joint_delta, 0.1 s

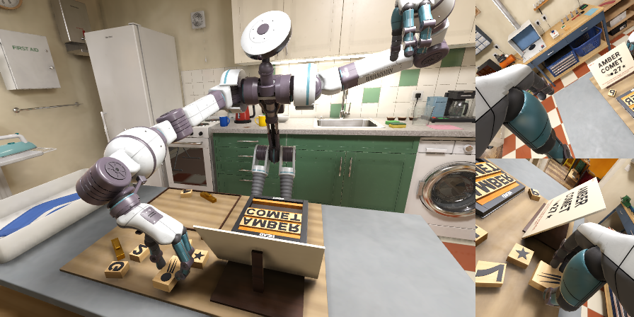R joints 102 14 -72 32 108 -75 -78, 942 -75 883, 0 2 -100, 3 100 2, 40, tips 21 27 153, 30 87 155, 6 88 154. L joints 41 105 18 118 101 -80 32, 535 451 1346, 0 0 -100, -100 0 0, 119, tips 21 14 152, 30 -130 154, 6 -130 154. Torso joints 450. Base. Camera 1287 231 1288, -90 -31 -32, -31 95 -5

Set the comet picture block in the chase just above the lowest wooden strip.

R506500507494505467465485t502517497i500488498m500495499 L499500500500500501500500 B500500500
